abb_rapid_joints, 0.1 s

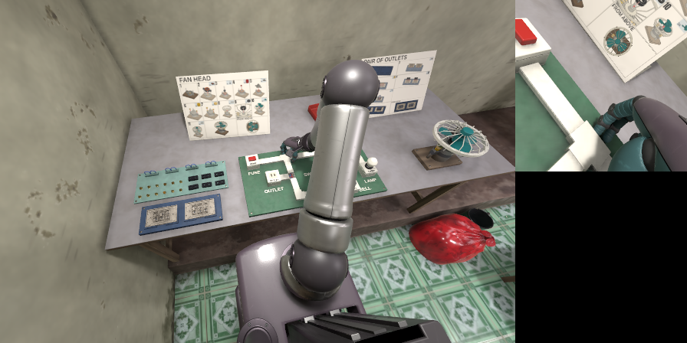R joints 22 50 -3 103 94 27 -131, 553 -120 854, 0 0 -100, 94 35 0, 41, tips 15 19 124, 24 74 125, 7 74 125, -10 41 62, -21 40 56. Torso joints 735. Base. Camera 12 139 1608, 54 -11 -84, -20 -98 0
MoveAbsJ [21.5,50.3,-3.0,102.8,94.0,26.7,-130.7], vmax, fine, tool0;
g_MoveTo 40.7;
Set_thumb [14.6,18.5,124.5];
Set_index [24.0,74.2,125.1];
Set_middle [6.8,74.2,124.9];
Set_ring [-9.7,40.6,62.4];
Set_little [-21.5,39.8,56.4];
Set_torso [735.0];
Set_base [0.0,0.0,0.0];

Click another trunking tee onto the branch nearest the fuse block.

MoveAbsJ [21.0,47.9,-3.5,103.6,91.3,26.8,-127.4], vmax, fine, tool0;
g_MoveTo 35.1;
Set_thumb [14.6,24.5,124.5];
Set_index [24.0,70.2,125.1];
Set_middle [5.8,70.2,124.9];
Set_ring [-9.7,40.6,66.4];
Set_little [-21.5,38.8,59.4];
Set_base [-0.1,0.0,0.0];
